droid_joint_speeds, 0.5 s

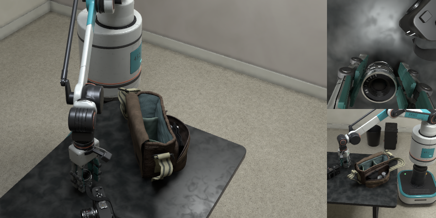R joints 71 73 118 0 90 128, 307 -790 40, 0 0 -100, -32 -95 0, 54. Torso joints 88. Camera 888 -1733 1204, -26 74 -62, 93 37 5

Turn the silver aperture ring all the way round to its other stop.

[-0.01, -0.04, 0.05, 0.00, 0.00, -1.17, 0.67, 0.000]
